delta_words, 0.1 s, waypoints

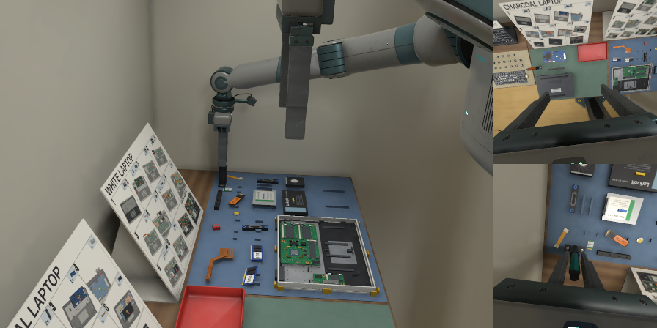R -55 655 1581, 0 100 0, -5 0 -100, 30. L 68 223 715, 0 100 0, 0 0 100, 128. Base. Camera 736, 1 39 92, 100 -3 0

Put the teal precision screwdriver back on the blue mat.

R right 1 down 1 open 2 L right 0 tipaway 0 B500500500
